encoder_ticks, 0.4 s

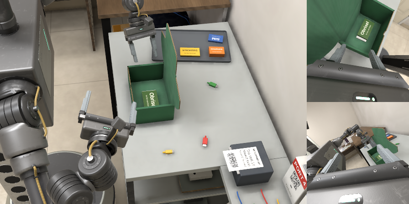R joints 19 56 44 139 -61 47 -58, 323 -284 372, 22 97 -7, 93 -23 -27, 110. L joints 92 46 -86 124 -57 2 -87, 473 124 125, 14 -57 -81, -97 -23 -1, 71. Torso joints 736. Base. Camera 326 -899 1120, 11 62 -78, 99 -16 1
2268,2683,2553,3626,1350,2579,1387,110,3091,2566,1065,3464,1397,2065,1064,71,736,0,0,2048

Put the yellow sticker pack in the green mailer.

2268,2684,2553,3624,1349,2579,1385,110,3092,2698,1049,3463,1400,2029,1105,68,735,0,0,2048
